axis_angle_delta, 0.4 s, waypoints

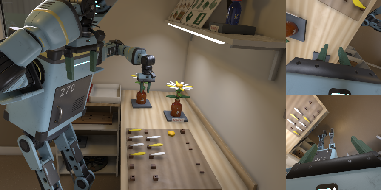R 303 -206 517, 0 0 -100, 0 -100 0, 110. L 274 489 222, -3 1 -100, -79 -61 2, 34. Base. Camera 760 -807 733, -33 87 -36, 92 38 7

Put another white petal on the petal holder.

right position: -0.1 0.0 0.3; rotation: 0.19 -0.98 0.04 0.3
left position: 6.7 -7.9 -4.7; rotation: 0.02 -0.03 1.00 31.1
base: 0.0 0.0 0.0
